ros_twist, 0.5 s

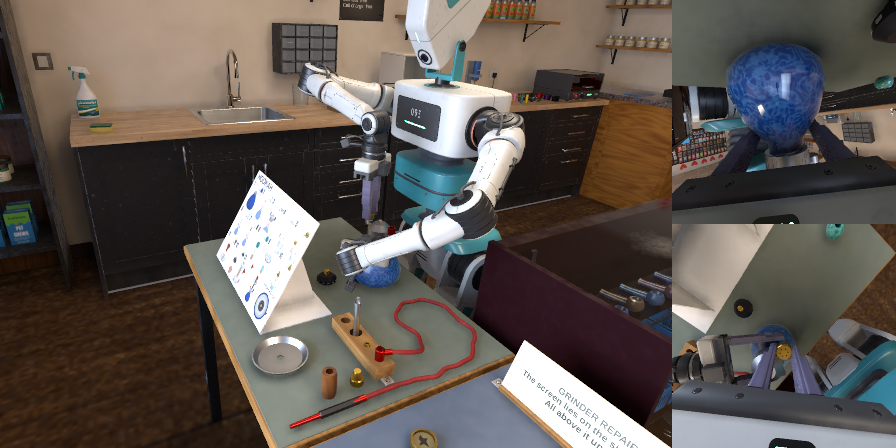R 291 26 185, 0 0 -100, -86 -52 0, 28. L 272 67 98, -72 -64 -28, 66 -75 0, 86. Base. Camera 907 1040 687, -41 -81 -42, -90 43 3

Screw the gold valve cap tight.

right_twist: {linear: {x: -0.002, y: 0.000, z: 0.000}, angular: {x: 0.00, y: 0.00, z: 0.35}}
right_gripper: {position: 0.043}
left_twist: {linear: {x: 0.000, y: 0.000, z: 0.000}, angular: {x: 0.00, y: 0.00, z: 0.00}}
left_gripper: {position: 0.081}
cmd_vel: {linear: {x: 0.000, y: 0.000}, angular: {z: 0.000}}
